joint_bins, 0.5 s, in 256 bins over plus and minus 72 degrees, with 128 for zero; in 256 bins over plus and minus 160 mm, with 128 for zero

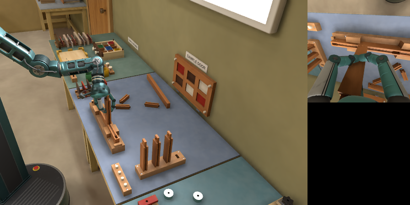R joints -35 37 59 -49 -96 -78, 560 205 158, 22 -6 -97, -35 93 -13, 11, tips 0 -5 145, 6 4 146, -25 15 153. Torso joints 816. Base. Camera 1146 -673 939, -28 77 -57, 93 37 4

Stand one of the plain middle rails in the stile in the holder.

128 128 127 128 129 128 0 128 128 128 128 129 130 128 128 128 128 128 128 128
